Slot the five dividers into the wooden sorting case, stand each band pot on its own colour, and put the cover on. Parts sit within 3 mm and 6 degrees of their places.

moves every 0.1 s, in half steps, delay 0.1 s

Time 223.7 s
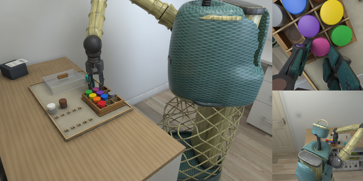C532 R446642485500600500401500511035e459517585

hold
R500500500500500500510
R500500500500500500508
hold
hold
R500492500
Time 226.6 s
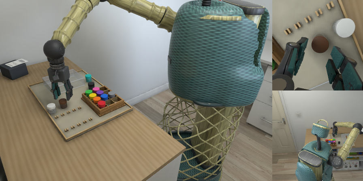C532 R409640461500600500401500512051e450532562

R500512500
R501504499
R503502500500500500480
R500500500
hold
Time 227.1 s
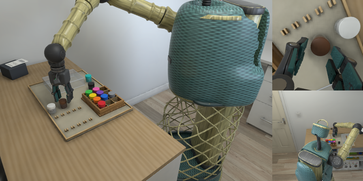C532 R409644461500600500401500512051e449534562

hold
R503498500
R507488502
R514472506
R533452516500500500490
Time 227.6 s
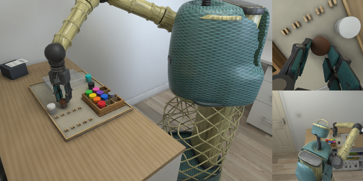C532 R410643461500600500401500512036e449533562

R555438523
R575440533
R586452539501498499500
R594468542
R598482544e532452541
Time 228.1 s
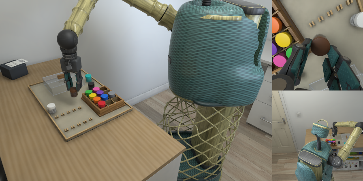C532 R425629468499600499401499512035e456520573

R599492545
R598498544
R595506544
R588510539501498499500
R568510528
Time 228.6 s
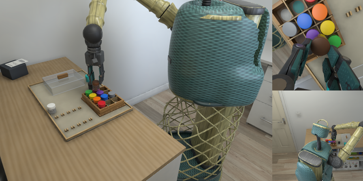C532 R451627480499600500401499511035e463509584

R543508518
R518506508
hold
R501500499
hold
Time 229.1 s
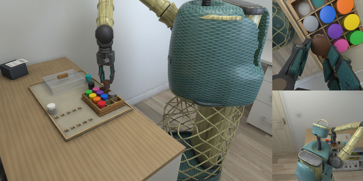C532 R461629484500600500401500511035e466507586

hold
hold
R500514500
R500530500
R500540500
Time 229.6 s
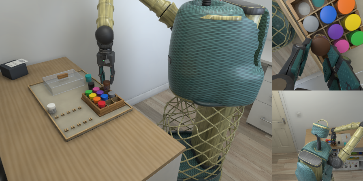C532 R461631484500600500401500511035e465507586

R500540500
R500536500
R501532499
R500522500
R500512500
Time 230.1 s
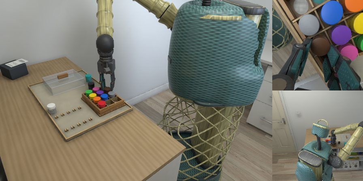C532 R461641484500600501401500511035e461512582

R500504500
hold
hold
R500500500500500500510
R500500500500500500508
hold
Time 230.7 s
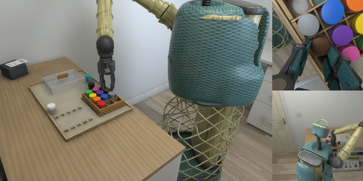C532 R461642484500600500401500511038e461513581

R501500499
R501494499
R500482500
R496464504
R488446511
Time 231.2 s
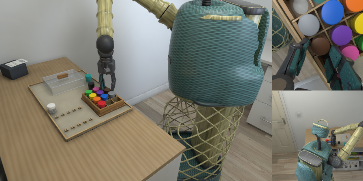C532 R461640484500600500401500511044e462512582

R469448525
R444470542500502500500
R427492557500502500507
R420504561
R427516557
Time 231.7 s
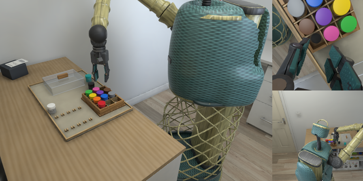C532 R450631493500600500401500512047e465511595

R436530549500502500500
R456538534
R478534517
R494522505
hold
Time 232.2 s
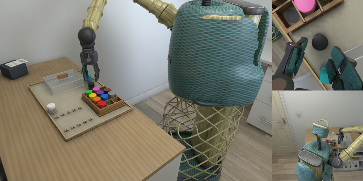C532 R436638504501600499401501512051e463519604

hold
hold
R503514497
R503526497
R501524499
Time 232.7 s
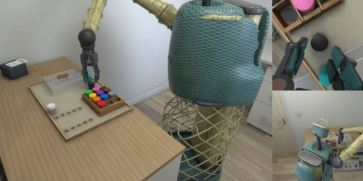C532 R436640504500600500401500512051e463520604

R500512497
hold
R501502499
R500500500500500500480
R500500500
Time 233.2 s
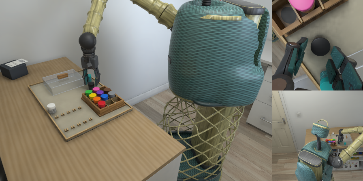C532 R436644504500600500401500512051e461521602

hold
hold
R501498499
R503484497
R509466495500500500490
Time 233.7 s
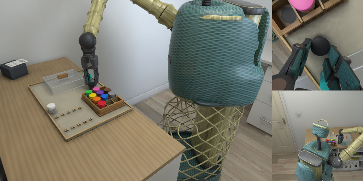C532 R436643504500600500401500512036e461521602

R523440487
R540424475
R562440461501498501500
R575468452501496499500
R563494460
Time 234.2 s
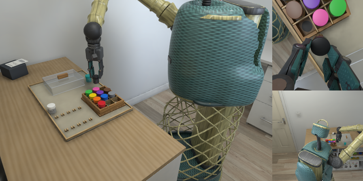C532 R447629497499600500401499511035e466512601

R541504474
R520506490
R507502496
R501500499
hold
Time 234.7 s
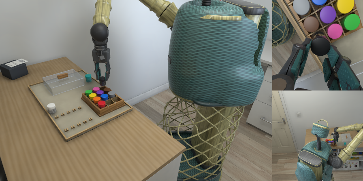C532 R454629493500600500401500511035e466509595

R500502500
R500514500
R500528500
R500538500e490508482
R500540500e490510482
R501538499
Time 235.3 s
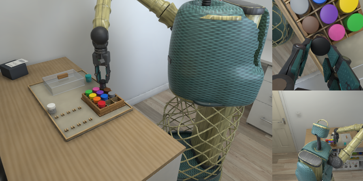C532 R454634493501600500401501511035e464511593

R500532500
R500522500
R500512500
R501504499
hold
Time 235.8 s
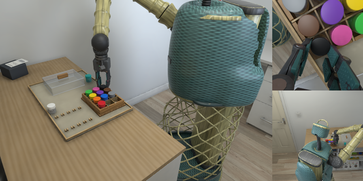C532 R454642493501600500401500511035e462514591

hold
R500500500500500500510
R500500500500500500508
hold
hold
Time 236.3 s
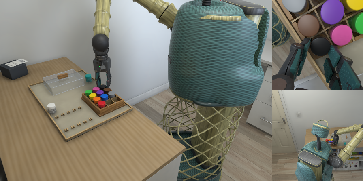C532 R454642493500600500401500511045e462514591

R501492499
R501476499
R491458511500506500500
R477444531500518500500
R461450556500534500508
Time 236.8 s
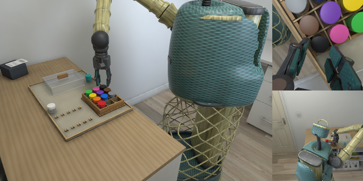C532 R454637493500600500401500512043e464512593

R448470576500546500500
R437492586500552500500
R433502590500556500500
R436514587500554500500
R442528579501548501500
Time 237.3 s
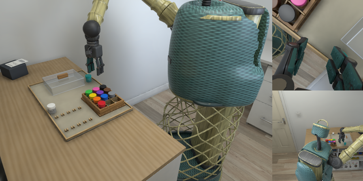C532 R440630513500600499414501552051e472510611

R456538558501536501500
R476540530501520501500
R491528511501508501500
R499514501
hold
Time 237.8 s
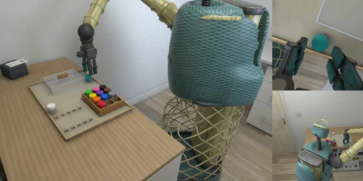C532 R430639526500600500432500573051e472513617

R501500499
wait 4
R500498497
hold
hold
hold
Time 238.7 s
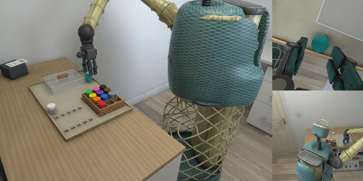C532 R430639526500600500432500573051e472513616

R500514500
R500528500
R500526500
R500512500
R501502499500500500500
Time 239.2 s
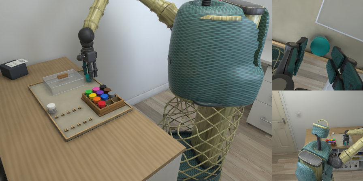C532 R430644526500600500432500573051e470515615

hold
hold
R500500500500500500479
hold
hold
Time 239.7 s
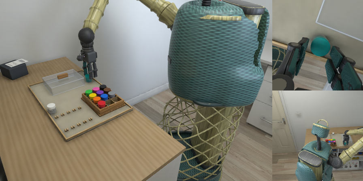C532 R430644526500600500432500573038e470515615

R500500500500500500491
R501498499
R503486495500502500500
R506472486500504500500
R519454467500512500500
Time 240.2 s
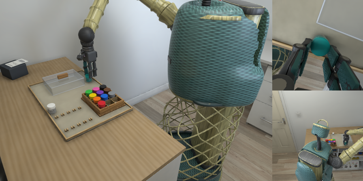C532 R430642525500600500433500574035e471515615

R531444445500518500500
R542450427501524499500
R550464415501530499500
R553476410500532500500
R553482407499532499500e502458407
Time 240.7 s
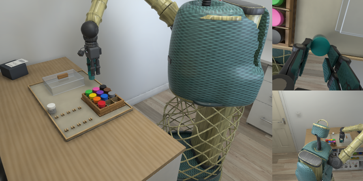C532 R440630508500600501450499586035e473504603

R553488407499532499500
R553494407499532499500
R552496405499532501500
R553498407499532501500
R555500405497532500500
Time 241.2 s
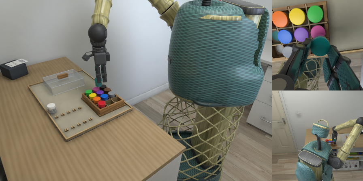C532 R454628483500600501478499597035e474494576

R553500407499532499500
R552502411499532499500
R547504418499530499500
R536504438499522501500
R522504462499514501500
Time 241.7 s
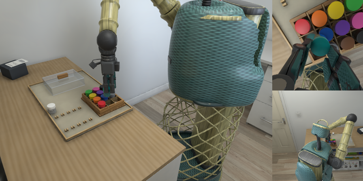C532 R468628459500600501506499600035e479489549

R511502482
hold
hold
hold
hold
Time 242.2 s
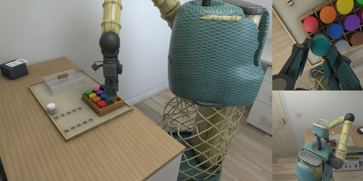C532 R470629456500600500511500599035e481489543

hold
R499500501
hold
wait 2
R500514500e499504490
R499528499e495510480
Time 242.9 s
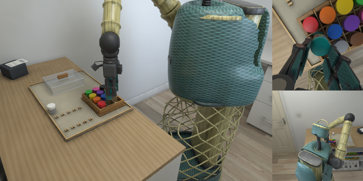C532 R470629456500600500511500599035e481489543

R499538499e491514475
R499540499e490516477
R501538501e491516478
R501532501e494512481
R500520500e496508487
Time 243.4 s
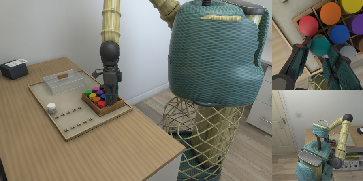C532 R470639456500600500511500599035e479493538

R500512500e498504491
R500506500e499502496
Re500500497
hold
hold
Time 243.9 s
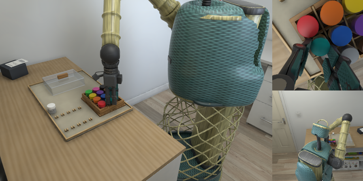C532 R470641456499600500511500599035e478494535

R500502500499500499510
R500502500499500499508
hold
hold
R501492499
R501480499
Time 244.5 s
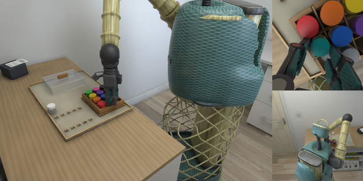C532 R470642456500600500511500599043e478494536

R497460500
R493436501
R469440495500500500508
R434470489
R406496485
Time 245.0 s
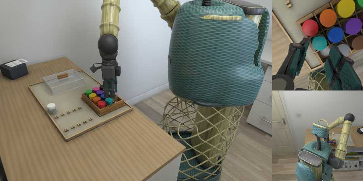C532 R467630456500600499511501599045e479490543

R396504483e465540499
R397502484501502501500e468538494
R400500484e466542495
R396504483e466546495
R396508483e466548492
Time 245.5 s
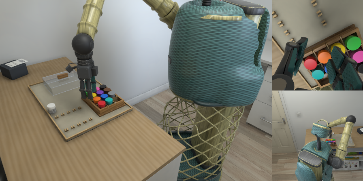C532 R441629451500600500511499599051e469501545

R399512483499502501500e467550487
R402516483
R404524486
R410534486
R430534488
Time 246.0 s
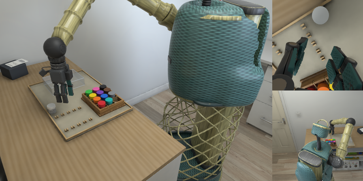C532 R414633447501600500512500599051e460516541

R454526490
R476516494
hold
hold
hold
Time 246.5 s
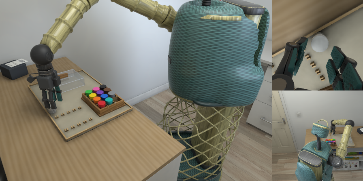C532 R402639445500600500512500599051e456526538

R500498500
R500502500
R499512499
R499522499
R499520499
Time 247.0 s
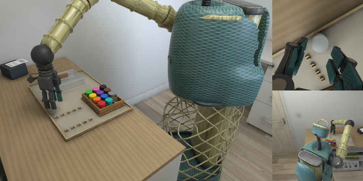C532 R402640445500600500512500599051e455526538

R500512500
hold
hold
R500500500500500500479
hold
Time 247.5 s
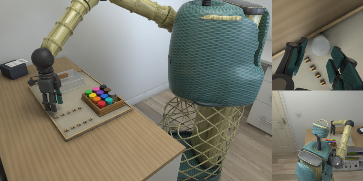C532 R402643445500600500512500599051e455528537

hold
hold
hold
R504488502500500500492
R513472502
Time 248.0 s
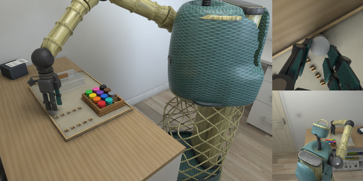C532 R402643445500600500512500599035e455528537

R534454508
R557444513e529436520
R580448517
R594460521
R601476523
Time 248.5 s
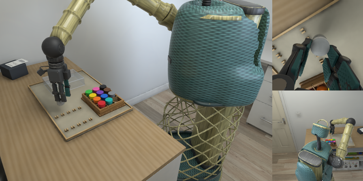C532 R416631448499600500512501599035e461515542

R602484524
R602488524
R604492523501498499500e538450512
R604496523e539452505
R604498523e538456504
